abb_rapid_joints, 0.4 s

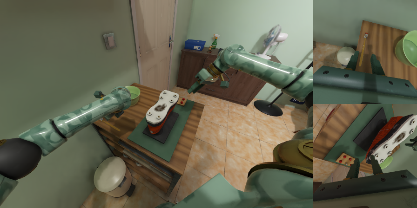R joints 64 84 -49 102 131 -87 37, 472 -408 230, 30 41 -86, -14 91 38, 32. L joints 82 0 -84 73 79 -124 -34, 594 20 134, 51 34 -79, 56 -83 0, 36. Torso joints 311. Base. Head -26 43. Camera 151 -37 553, 66 -33 -68, -44 -90 0
T_ROB_R: MoveAbsJ [63.5,83.7,-48.7,102.5,131.4,-86.8,36.8], vmax, fine, tool0;
T_ROB_R: g_MoveTo 32.3;
T_ROB_L: MoveAbsJ [81.7,0.3,-84.2,73.1,79.2,-124.4,-34.2], vmax, fine, tool0;
T_ROB_L: g_MoveTo 36.0;
Set_torso [311.2];
Set_base [0.0,0.0,0.0];
Set_head [-26.3,42.6];

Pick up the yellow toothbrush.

T_ROB_R: MoveAbsJ [63.5,83.6,-48.7,102.4,131.3,-86.8,36.9], vmax, fine, tool0;
T_ROB_L: MoveAbsJ [80.5,0.7,-84.8,70.0,74.9,-118.9,-39.0], vmax, fine, tool0;
T_ROB_L: g_MoveTo 31.0;
Set_base [0.1,0.0,0.0];
